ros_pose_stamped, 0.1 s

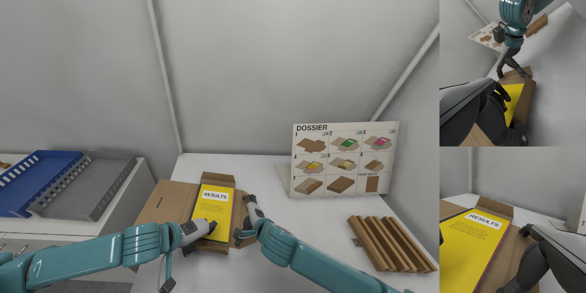R 409 -72 850, 16 40 -90, 96 -26 5, 96, tips 17 -37 106, 21 130 107, 5 131 108. L 325 59 881, 6 -7 -100, -66 75 -9, 31, tips 16 -15 107, 16 -78 108, 6 -43 74. Base. Camera 137 1 1421, 77 1 -64, 1 -100 0
right_pose: {position: {x: 0.4090, y: -0.0724, z: 0.8495}, orientation: {x: -0.771, y: -0.597, z: -0.189, w: 0.112}}
right_gripper: {position: 0.0960}
right_thumb: {thumb_x: 0.0170, thumb_y: -0.0369, thumb_z: 0.1057}
right_index: {index_x: 0.0212, index_y: 0.1298, index_z: 0.1073}
right_middle: {middle_x: 0.0049, middle_y: 0.1309, middle_z: 0.1076}
left_pose: {position: {x: 0.3251, y: 0.0594, z: 0.8806}, orientation: {x: -0.353, y: 0.935, z: -0.042, w: 0.015}}
left_gripper: {position: 0.0305}
left_thumb: {thumb_x: 0.0162, thumb_y: -0.0151, thumb_z: 0.1071}
left_index: {index_x: 0.0159, index_y: -0.0781, index_z: 0.1078}
left_middle: {middle_x: 0.0060, middle_y: -0.0432, middle_z: 0.0740}
base: {forward: 0.0000, left: 0.0000, turn_left: 0.000}

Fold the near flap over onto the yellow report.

right_pose: {position: {x: 0.4087, y: -0.0726, z: 0.8450}, orientation: {x: -0.772, y: -0.597, z: -0.189, w: 0.109}}
right_thumb: {thumb_x: 0.0130, thumb_y: -0.0359, thumb_z: 0.1067}
right_index: {index_x: 0.0211, index_y: 0.1296, index_z: 0.1079}
right_middle: {middle_x: 0.0033, middle_y: 0.1299, middle_z: 0.1084}
left_pose: {position: {x: 0.3442, y: 0.0586, z: 0.8886}, orientation: {x: -0.385, y: 0.922, z: -0.042, w: 0.016}}
left_gripper: {position: 0.0297}
left_thumb: {thumb_x: 0.0155, thumb_y: -0.0161, thumb_z: 0.1065}
left_index: {index_x: 0.0165, index_y: -0.0781, index_z: 0.1081}
left_middle: {middle_x: 0.0061, middle_y: -0.0433, middle_z: 0.0738}
base: {forward: -0.0001, left: 0.0001, turn_left: 0.000}
